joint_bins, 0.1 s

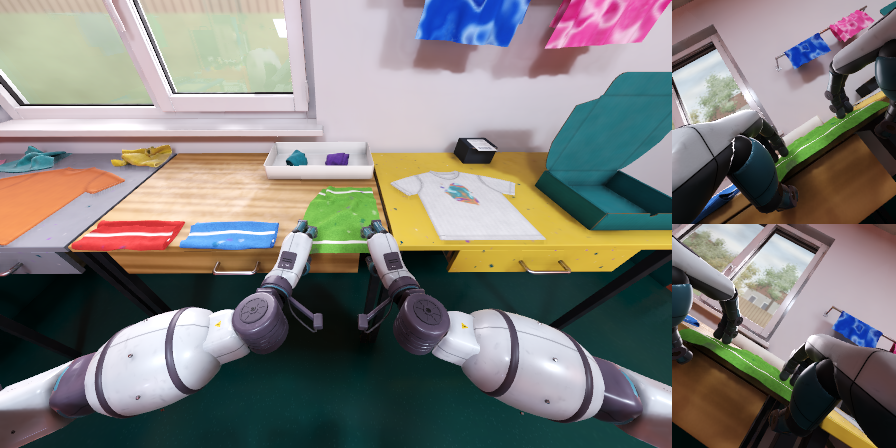R joints 67 51 -64 132 -36 -62 83, 686 -91 755, 75 13 -64, 64 10 77, 51, tips 21 21 153, 30 92 154, 6 94 154. L joints 68 48 -65 132 -35 -64 80, 687 76 755, 75 -11 -65, -64 12 -76, 51, tips 21 -22 153, 30 -93 154, 6 -92 154. Torso joints 265. Base. Head 0 42. Camera 266 0 1220, 74 0 -67, 0 -100 0

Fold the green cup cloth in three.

128 128 128 128 128 128 128 95 128 129 128 128 127 128 128 127 128 128 128 128 128 128 128 128 93 128 127 128 128 129 128 128 128 128 128 128 128 128 128 128
